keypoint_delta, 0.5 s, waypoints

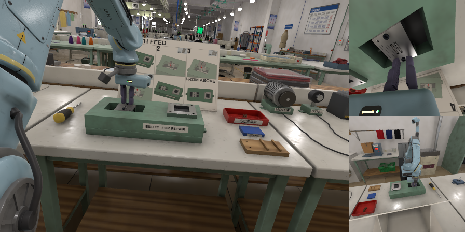R -143 220 680, 0 100 0, -96 0 27, 15. Base. Camera 298, 3 36 93, 100 -8 0

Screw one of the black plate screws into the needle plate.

R502499492488500536512501463 B500501500
